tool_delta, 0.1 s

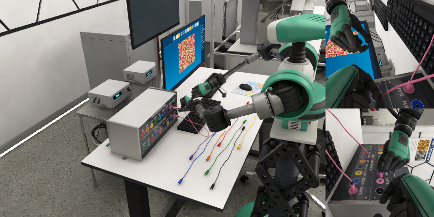R 133 883 1726, -81 56 16, -37 -28 -88, 9, tips 17 30 107, 18 64 108, 6 44 75, -10 40 66, -22 39 59. L 46 886 1600, -74 53 41, -43 10 -90, 0, tips 17 -40 107, 19 -53 109, 7 -44 65, -10 -42 58, -21 -41 52. Base. Camera 1031, -3 48 88, 100 6 0

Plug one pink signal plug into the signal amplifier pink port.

R500500500500500500499t500499500i500500500m500500500r500500500l500500500 L500495505t500494497i501505497m500500500r500501501l500500500 B500500500
